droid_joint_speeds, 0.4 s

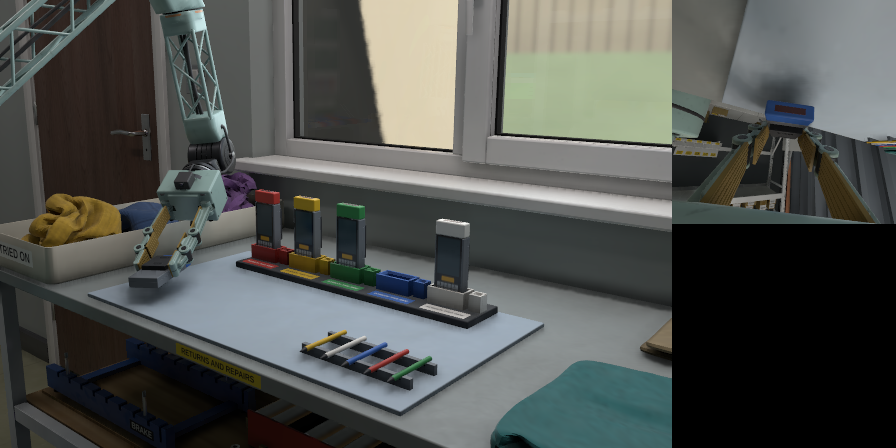R joints 14 44 126 -41 69 -6, 364 -296 70, -76 -43 -48, 48 -88 3, 57. Torso joints 19. Base. Camera -414 -1410 439, 74 64 -22, 65 -76 0

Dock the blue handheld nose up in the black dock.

[0.21, -0.32, -0.31, 0.09, 0.25, 0.72, 0.75, 0.000, 0.000, 0.000, 0.000]
